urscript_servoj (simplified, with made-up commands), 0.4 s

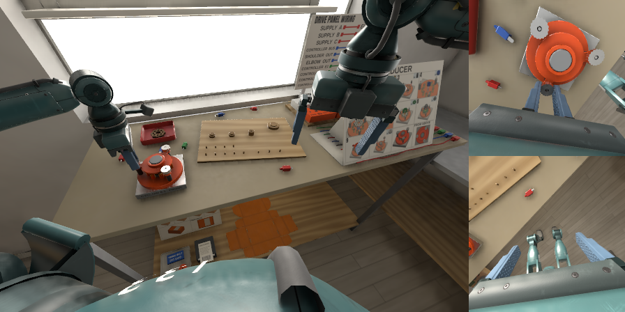R joints 116 30 -92 101 -66 96 -107, 407 -86 219, 0 0 -100, 0 -100 0, 110. L joints 116 83 -113 117 94 -91 166, 364 386 83, 0 -1 -100, -74 -68 1, 23. Torso joints 392. Base. Camera 109 21 425, 71 19 -68, 26 -97 0
right: servoj([2.0229, 0.5164, -1.6092, 1.7711, -1.1474, 1.6721, -1.8722])
right: rq_move(0)
left: servoj([2.0189, 1.4507, -1.9693, 2.0390, 1.6468, -1.5880, 2.8907])
left: rq_move(201)
set_torso([0.392])
set_base([0.000, 0.000, 0.0000])

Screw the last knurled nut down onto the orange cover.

right: servoj([2.0259, 0.5150, -1.6109, 1.7680, -1.1450, 1.6725, -1.8743])
left: servoj([2.0655, 1.4456, -2.0177, 2.0357, 1.6515, -1.5830, 2.7884])
left: rq_move(210)
